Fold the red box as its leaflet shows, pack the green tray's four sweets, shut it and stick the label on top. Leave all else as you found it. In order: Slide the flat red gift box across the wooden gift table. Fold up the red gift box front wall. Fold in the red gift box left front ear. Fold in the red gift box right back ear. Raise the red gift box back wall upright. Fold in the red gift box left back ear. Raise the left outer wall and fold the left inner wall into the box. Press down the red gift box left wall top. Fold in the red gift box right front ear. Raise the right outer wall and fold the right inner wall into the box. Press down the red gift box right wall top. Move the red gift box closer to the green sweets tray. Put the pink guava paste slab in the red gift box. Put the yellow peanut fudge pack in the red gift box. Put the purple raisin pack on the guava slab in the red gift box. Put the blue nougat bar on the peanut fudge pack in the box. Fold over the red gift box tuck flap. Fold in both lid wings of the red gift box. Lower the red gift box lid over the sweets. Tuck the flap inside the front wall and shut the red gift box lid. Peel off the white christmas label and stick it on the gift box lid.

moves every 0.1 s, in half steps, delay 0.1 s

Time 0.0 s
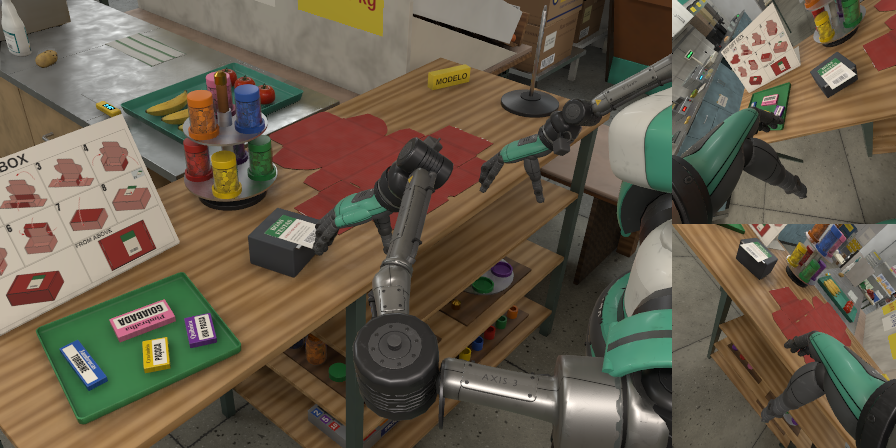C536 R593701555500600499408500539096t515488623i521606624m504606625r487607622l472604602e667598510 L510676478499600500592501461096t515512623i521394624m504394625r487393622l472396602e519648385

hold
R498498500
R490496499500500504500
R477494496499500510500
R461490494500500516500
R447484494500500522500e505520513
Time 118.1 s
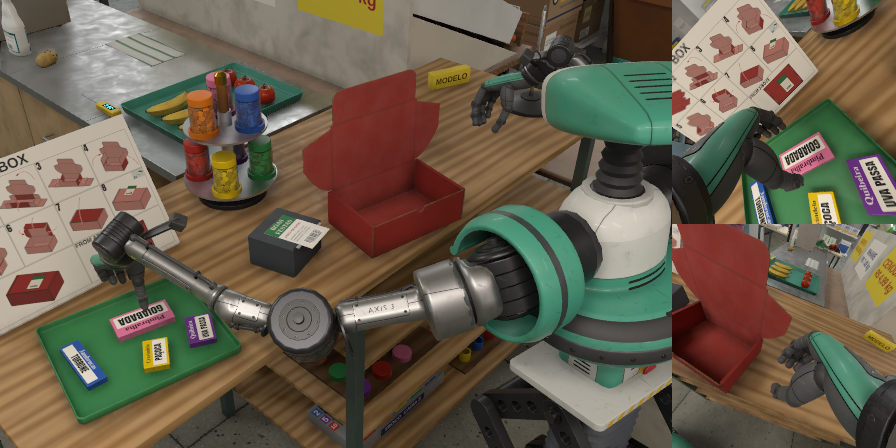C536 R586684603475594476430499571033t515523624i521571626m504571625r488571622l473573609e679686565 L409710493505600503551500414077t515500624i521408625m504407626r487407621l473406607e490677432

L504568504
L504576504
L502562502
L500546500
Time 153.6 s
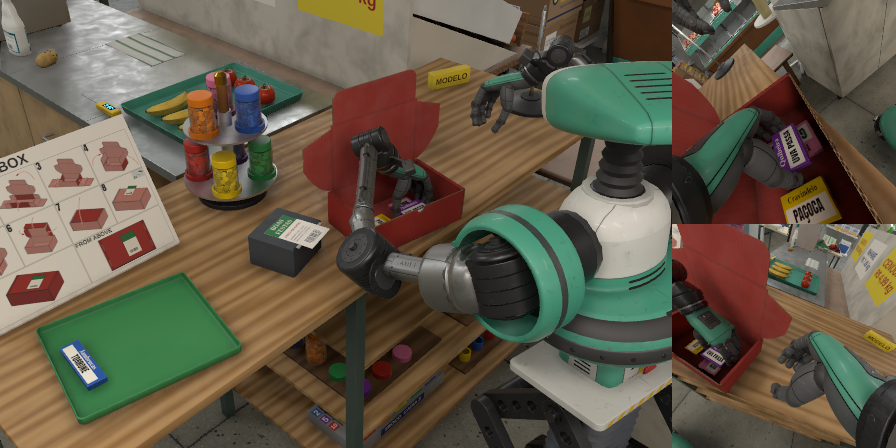C536 R586684603475594476430499571033t515523624i521571626m504571625r488571622l473573609e679686565 L544725580503600496420500440080t515499625i521405626m504404626r487410622l472408608e516692489

hold
hold
Li500499500
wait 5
L500494500
L500470500
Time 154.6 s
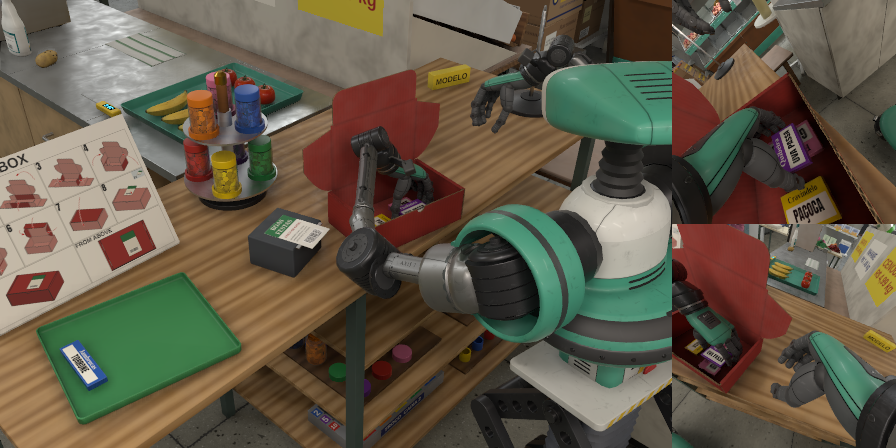C536 R586684603475594476430499571033t515523624i521571626m504571625r488571622l473573609e679686565 L544725580503600496420500440084t515503625i521403626m504404626r487403622l473403606e516692489

L500444498
L493424495500496500500
L485418490498492500500t500498500i500501500m500502500r501502500l500503501
L472432479498488500500t500493500i500507500m500508500r500507500l500507503
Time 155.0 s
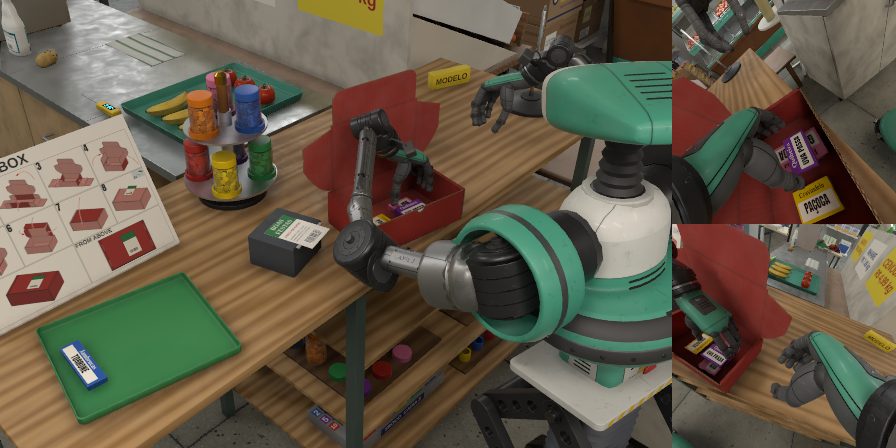C536 R586684603475594476430499571033t515523624i521571626m504571625r488571622l473573609e679686565 L543712580503600496421500439084t515503625i521403626m504404626r487403622l473404606e515688489

L459454470500482500500t500489500i500511500m500512500r500511500l499512502
L448476463500474500500t500490500i500510500m500512500r500511500l499512501
L443490460500470500500t500490500i500510500m500511500r500511500l500504500
L441496456500466500500t500491500i500509500m500505500r500504500l500503500
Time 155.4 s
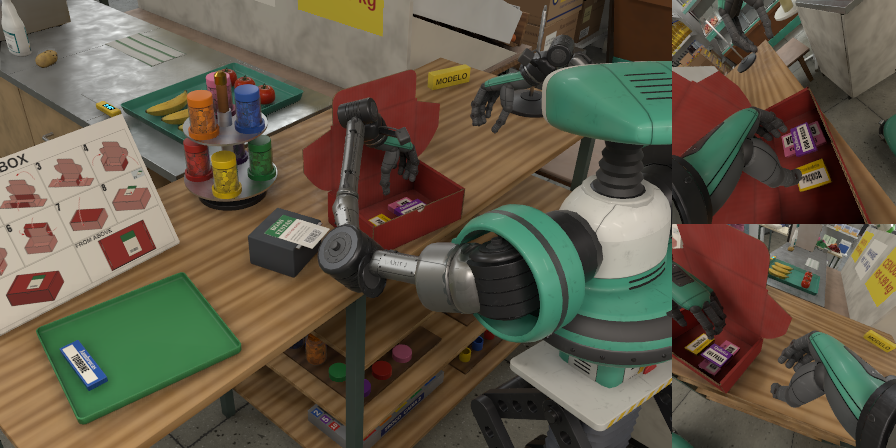C536 R586684603475594476430499571033t515523624i521571626m504571625r488571622l473573609e679686565 L533704573504600496432500427061t515491625i521415626m504417626r487415622l473419609e508687484

L441498454498464500500t500498500i500504500m500504500r500505500
L441498452498464500500t500498500i500503500
L439496452500462500500
L439498452500462500500t500494499i500504499m500502499e471500433
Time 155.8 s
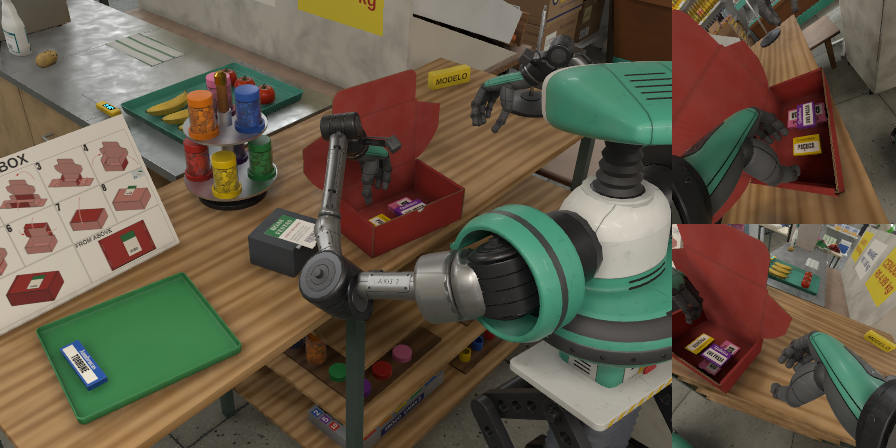C536 R586684603475594476430499571033t515523624i521571626m504571625r488571622l473573609e679686565 L520703563505600497454500411049t515486625i521421626m504422626r487421622l473420609e501690470

L441498454500462498500t500500499i500501500m500501500e473496434
L439500454498462500500t499500500
L439500454498462500500i500499500m500499500
L439498452500464500500
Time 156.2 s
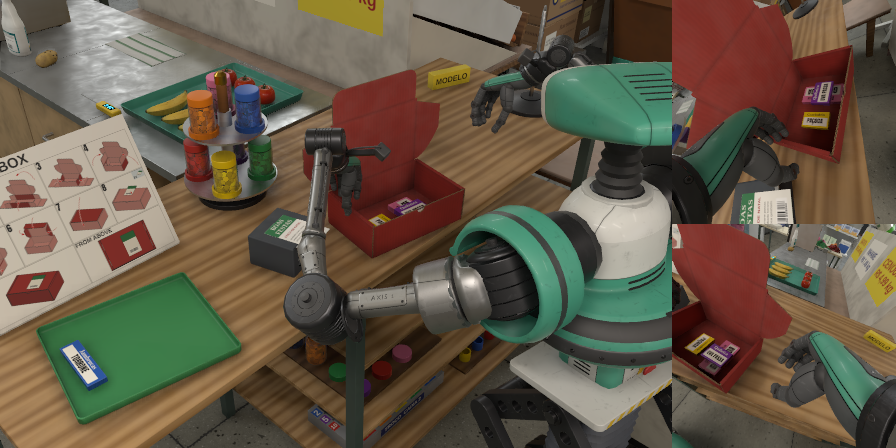C536 R586684603475594476430499571033t515523624i521571626m504571625r488571622l473573609e679686565 L507703553505600499482500402046t515484624i521423626m504423626r487421622l473420609e495690455

L439500452500464500500t500499500
L439500452498462500500
L437500452498462500500
L437500452500462500500
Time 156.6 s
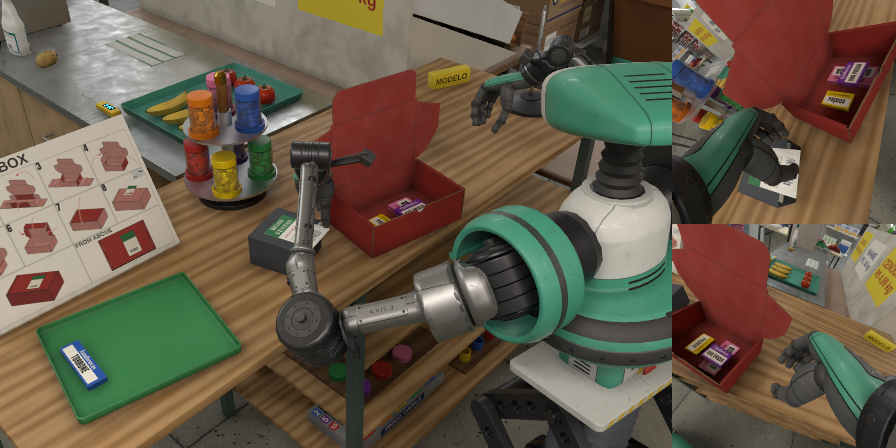C536 R586684603475594476430499571033t515523624i521571626m504571625r488571622l473573609e679686565 L493703542506600501511500401046t515484624i521423625m504422625r487421622l473420609e493688442

L439502452500462500500
L437502452498462500500
L437502452498464500500
L439504452498464500500
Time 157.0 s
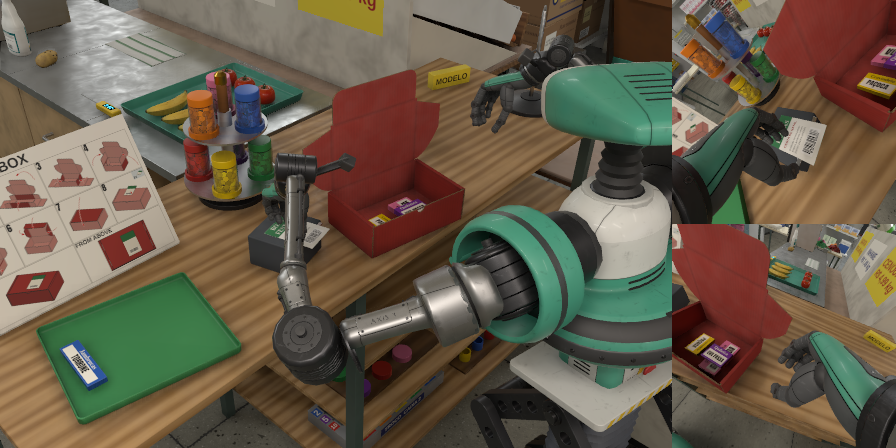C536 R586684603475594476430499571033t515523624i521571626m504571625r488571622l473573609e679686565 L479703532506600502538500408046t515484624i521423625m504422625r487421622l473420609e492684430

L437504452500462502500
L437504452500462502500
L437502452498462500500
L439502452498462500500
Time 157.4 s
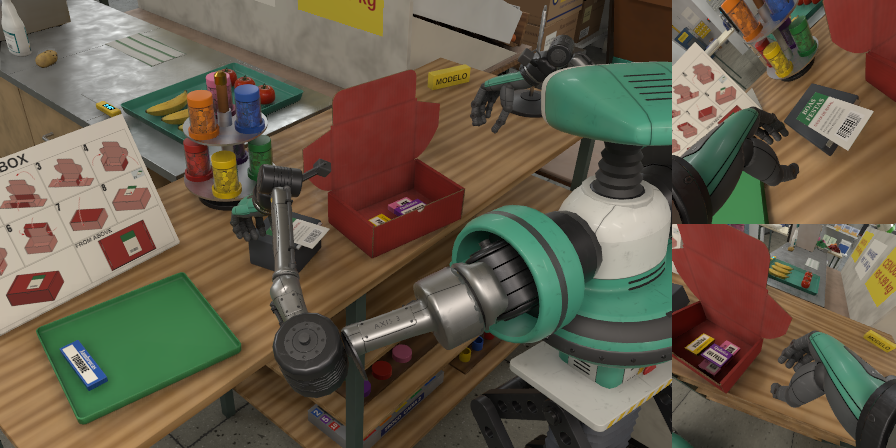C536 R586684603475594476430499571033t515523624i521571626m504571625r488571622l473573609e679686565 L465704521504600504563500422046t515484624i521423625m504422625r487421622l473420609e493680420

L437502452500462500500
L437504452500462500500
L437504452498462500500
L439504452498462502500
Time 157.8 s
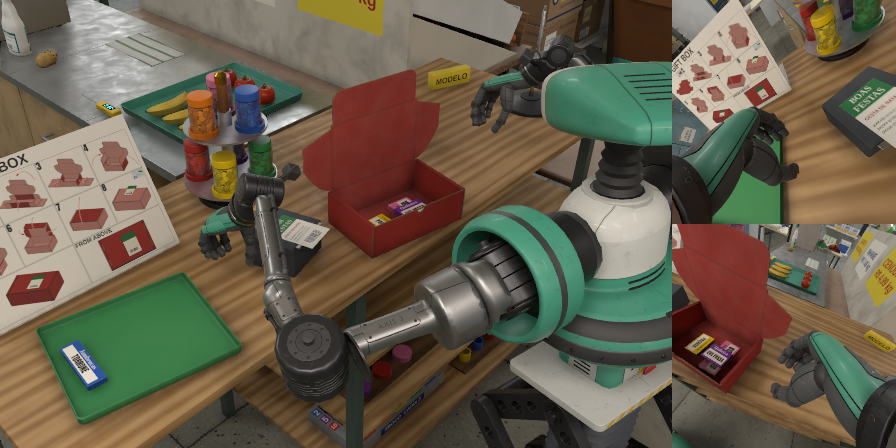C536 R586684603475594476430499571033t515523624i521571626m504571625r488571622l473573609e679686565 L451705511504600505583499443046t515484624i521423625m504422625r487421622l473420609e493675415

L439504452500462502500
L437504452500462500500
L437504452498462500500
L437504454498462500500e498496504
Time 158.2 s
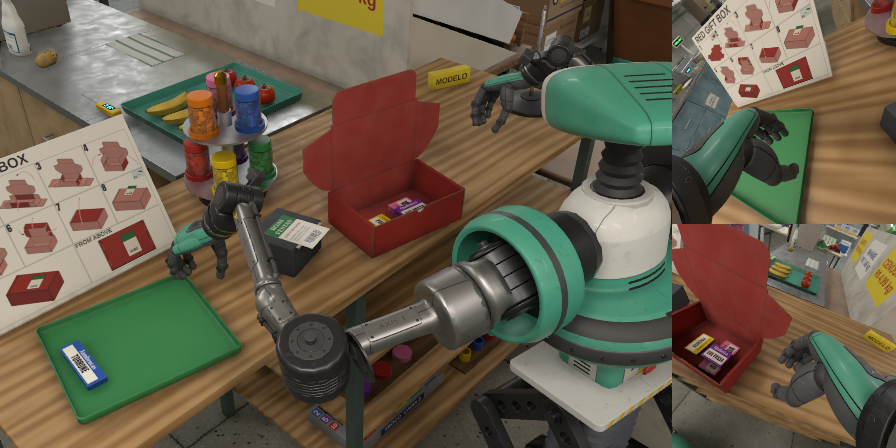C536 R586684603475594476430499571033t515523624i521571626m504571625r488571622l473573609e679686565 L438706500502600506595499469046t515484624i521423625m504422625r487421622l473420609e494673412

L439506454500462502500e498498504
L437504452500462502500
L439506452498462500500
L437502454498462500500
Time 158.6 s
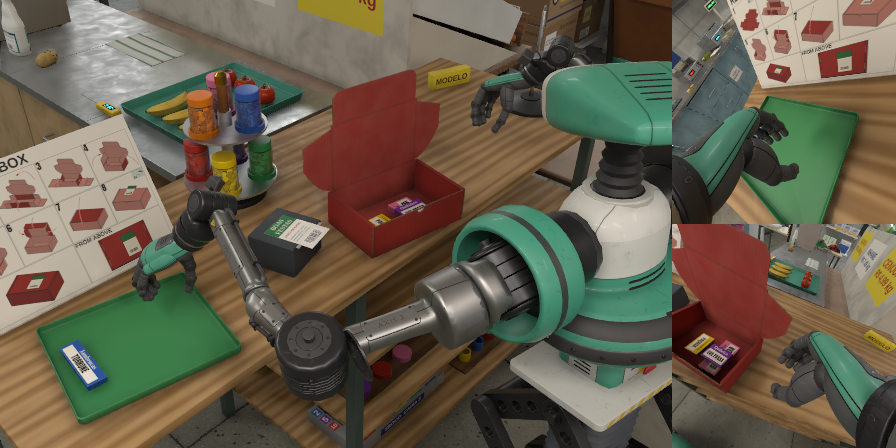C536 R586684603475594476430499571033t515523624i521571626m504571625r488571622l473573609e679686565 L424707490501600506600499498046t515484624i521423625m504422625r487421622l473420609e493674414

L437504454500462502500
L437504452500462502500
L439504452498464502500
L441506456498464500500
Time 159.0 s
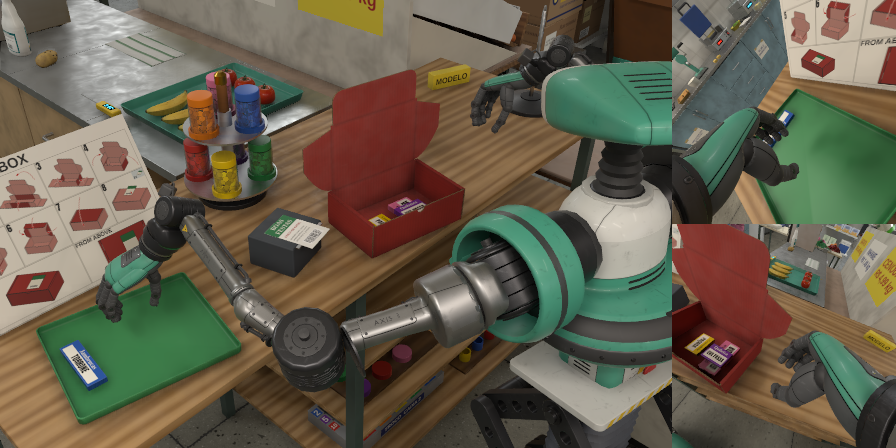C536 R586684603475594476430499571033t515523624i521571626m504571625r488571622l473573609e679686565 L410708479499600506596499526046t515484624i521423625m504422625r487421622l473420609e492677420

L443506460500466500500
L448504463500470502500
L452502465498472502500
L459502470498474502500
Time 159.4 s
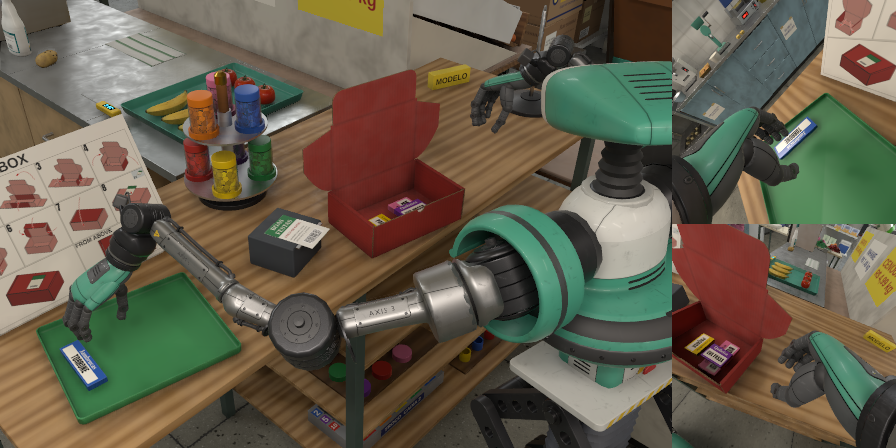C536 R586684603475594476430499571033t515523624i521571626m504571625r488571622l473573609e679686565 L398709471498600506587499549046t515484624i521423625m504422625r487421622l473420609e490678430

L463500474498478502500
L470500479500482502500
L476500484500486502500
L485500490498492502500
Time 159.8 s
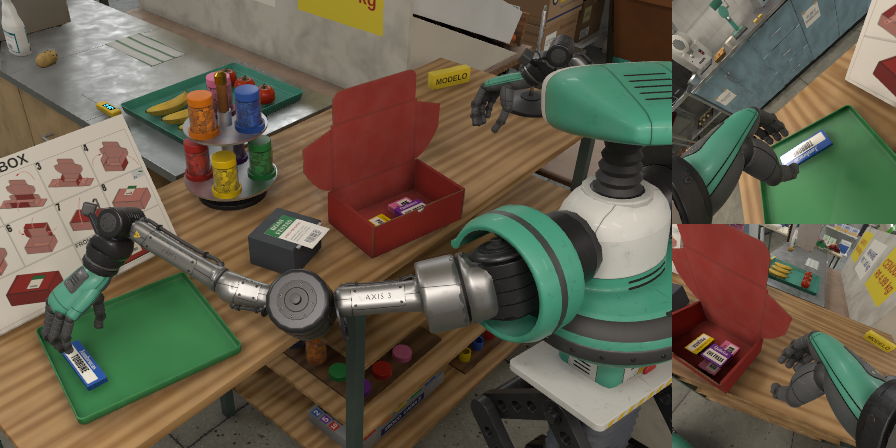C536 R586684603475594476430499571033t515523624i521571626m504571625r488571622l473573609e679686565 L391710465497600505578499562046t515484624i521423625m504422625r487421622l473420609e489675441

L491500493498496500500
hold
L498498500500498502500
hold
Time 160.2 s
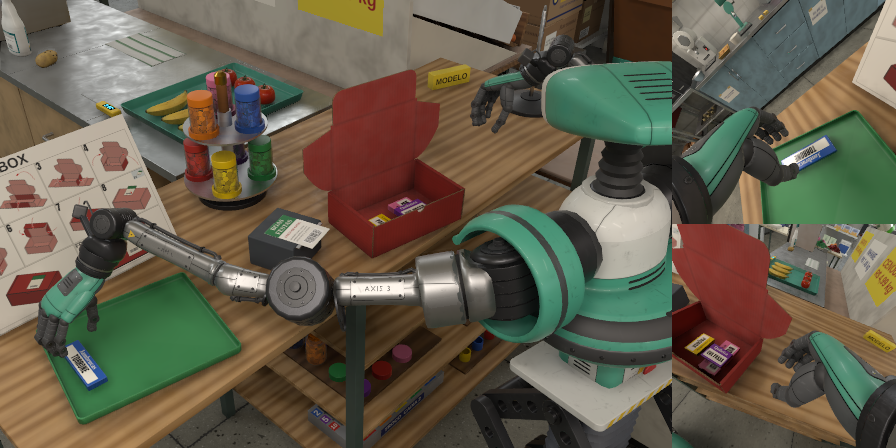C536 R586684603475594476430499571033t515523624i521571626m504571625r488571622l473573609e679686565 L389710464497600504576499565046t515484624i521423625m504422625r487421622l473420609e489672445

L500500500500500500500
hold
hold
L504532500499502506500t500501500i500499500m500499500l500499500
L508564499499504510500
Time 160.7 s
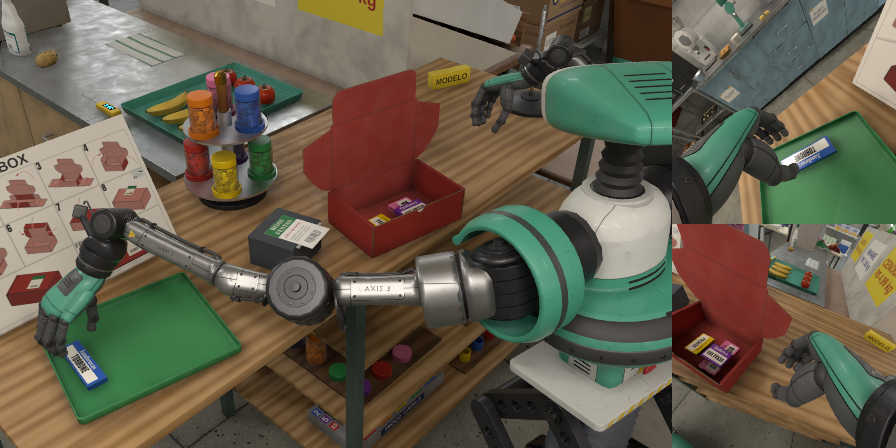C536 R586684603475594476430499571033t515523624i521571626m504571625r488571622l473573609e679686565 L389711464496600504576500565046t515484624i521423625m504422625r487421622l473420609e489672445

L506574497499502508500
L502562500
L502546502
L502532500
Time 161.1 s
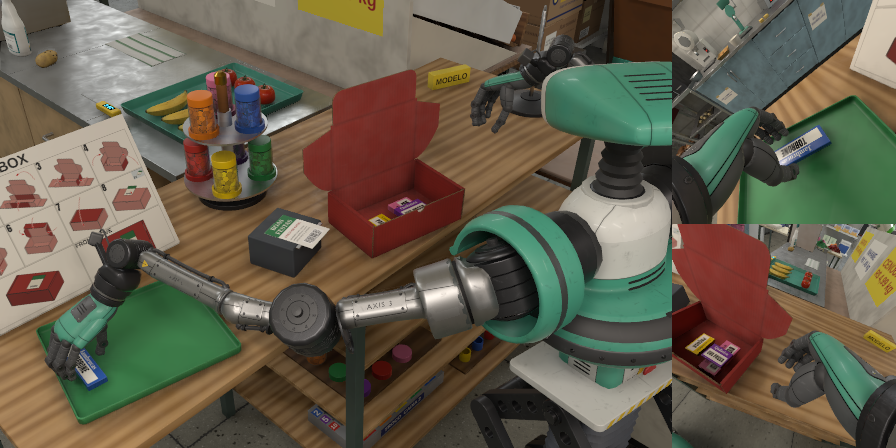C536 R586684603475594476430499571033t515523624i521571626m504571625r488571622l473573609e679686565 L390726464491600503577505564048t515484624i521422625m504421625r487421622l473419609e490681439

L502516500
hold
Lt500495500i500505500m500505500r500506500l500504500
Lt500490500i500511500m500511500r500511500l500510500
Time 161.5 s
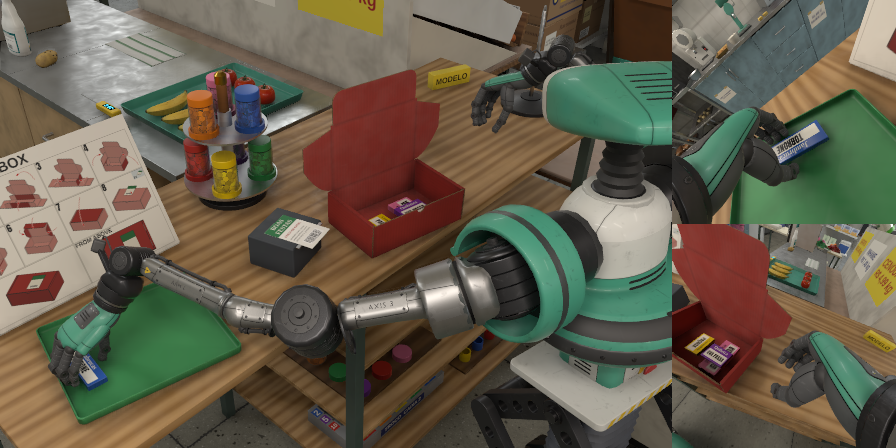C536 R586684603475594476430499571033t515523624i521571626m504571625r488571622l473573609e679686565 L390728464491600504577505564047t515484624i521422625m504422625r487422622l473419609e491682440

Lt500496500i500501500m500501500r500505500l500505500
Lt501490499i500503500m500501500r500504499l500505500
Lt501488498i500504499m500501499r500503500l500504500
hold
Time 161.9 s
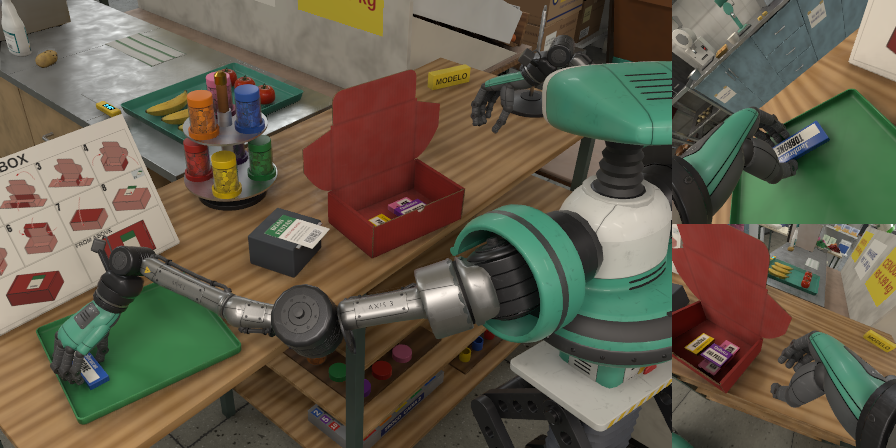C536 R586684603475594476430499571033t515523624i521571626m504571625r488571622l473573609e679686565 L390728464491600504577504564035t515477624i521428625m504427625r487430622l473428610e491682440

Li500505499m500503499r500502499
Li500505499m500502500r500503499l500501500
Lt500491498l500501500
Li500506499r500502500
hold
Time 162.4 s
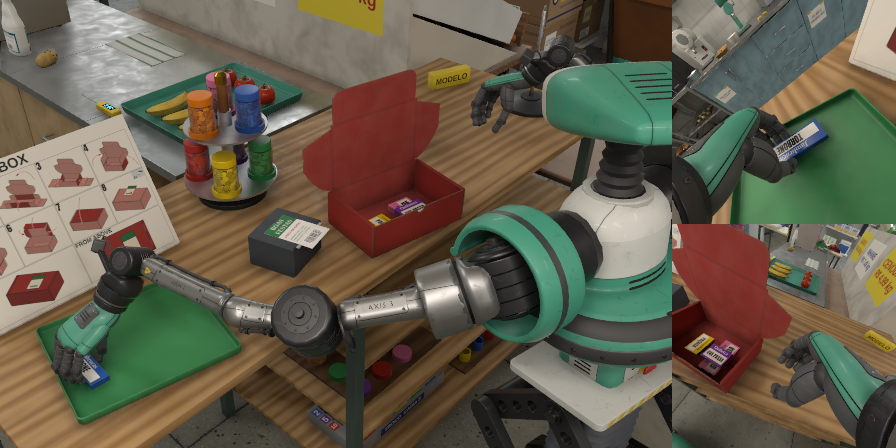C536 R586684603475594476430499571033t515523624i521571626m504571625r488571622l473573609e679686565 L390728464491600504577504564032t516476624i521429625m504429625r487431622l473431610e491682440

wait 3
L498496500
L500482500
L500458500
L500434498e495472488
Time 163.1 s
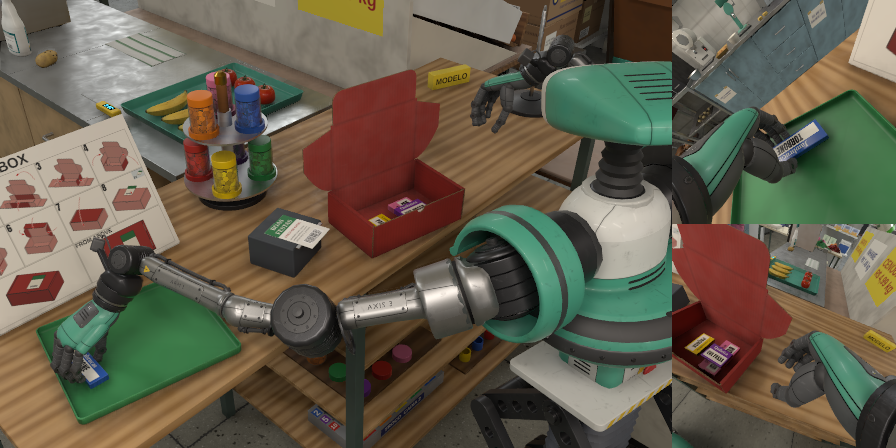C536 R586684603475594476430500571033t515523624i521571626m504571625r488571622l473573609e679686565 L390727464491600503577504564032t516476624i521429625m504429625r487431622l473431610e491682439

L502438498e495474490
L502468498
L500494500
hold
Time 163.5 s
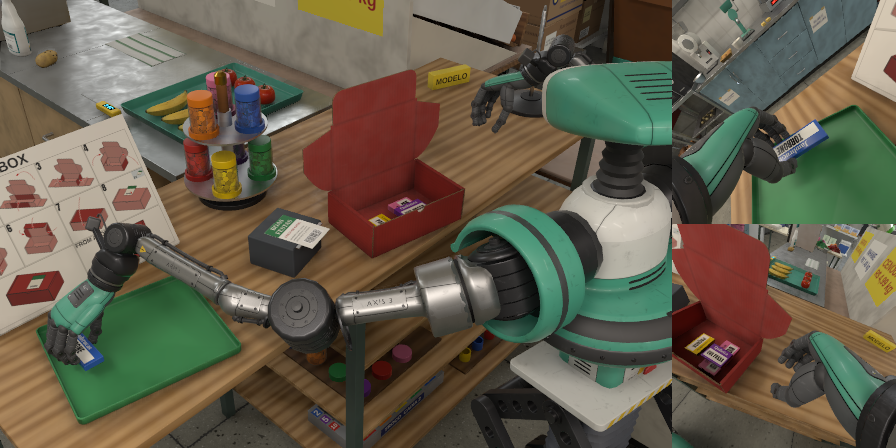C536 R586684603475594476430499571033t515523624i521571626m504571625r488571622l473573609e679686565 L390716464491600503577505564032t516476624i521429625m504429625r487431622l473431610e490678438

hold
hold
L504498502500502500500
L507498505500504500500
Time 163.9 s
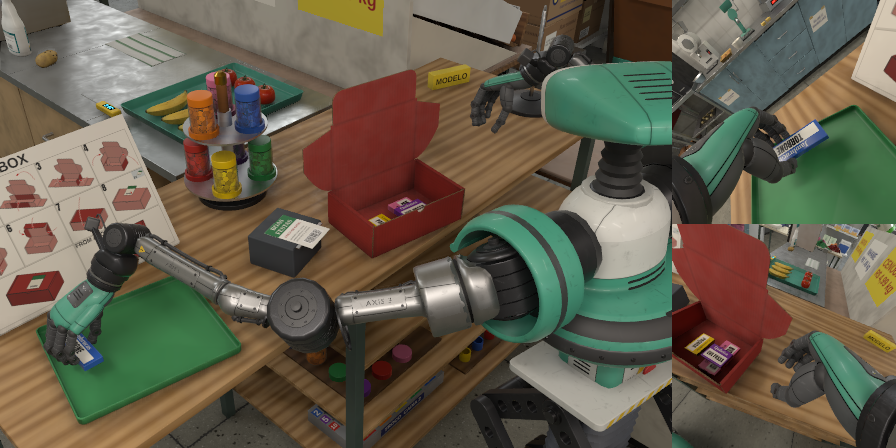C536 R586684603475594476430500571033t515523624i521571626m504571625r488571622l473573609e679686565 L390716464491600503577505564032t516476624i521429625m504429625r487431622l473431610e490678438

L511496509500508500500
L515496512500512500500
L522496516500516500500
L528494519500518500500
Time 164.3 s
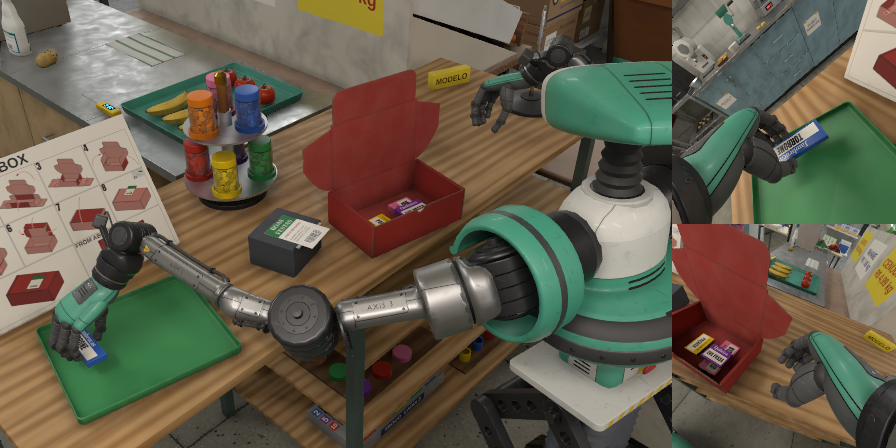C536 R586684603475594476430500571033t515523624i521571626m504571625r488571622l473573609e679686565 L392716466491600504580505559032t516476624i521429625m504429625r487431622l473431610e490679434

L533492525500522500500t499491498i499505499r501503499
L537492528502524498500
L542494532502528498500
L546492535500530500500
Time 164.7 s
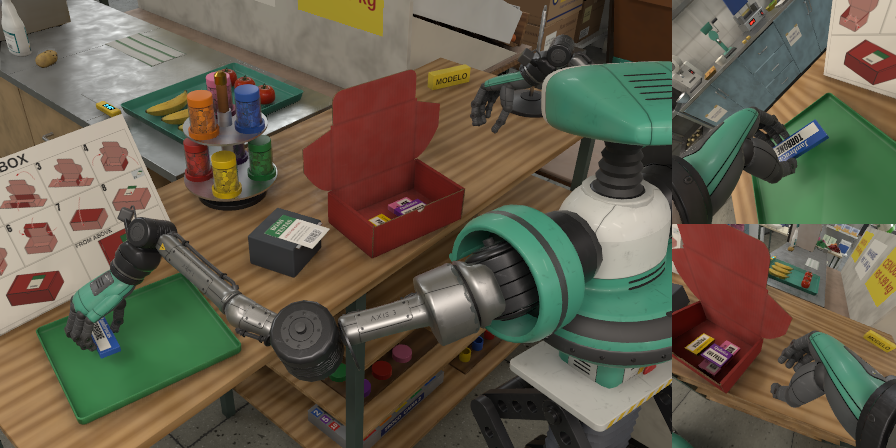C536 R586684603475594476430500571033t515523624i521571626m504571625r488571622l473573609e679686565 L399714471492600505589505546032t515476624i521429625m504429625r488431622l473431610e491679426

L550490537500534500500
L552490539500536498500
L555490540500536498500
L555490542502538498500
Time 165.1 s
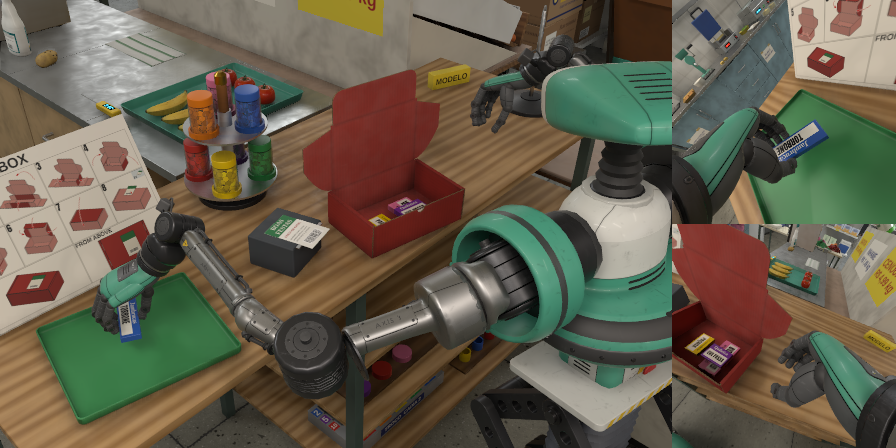C536 R586684603475594476430500571033t515523624i521571626m504571625r488571622l473573609e679686565 L410713479493600506597505522032t515476624i521429625m504429625r488431622l473431610e493677417

L555490542502538498500
L555490542500538498500
L555490542500538498500
L555490542502538498500
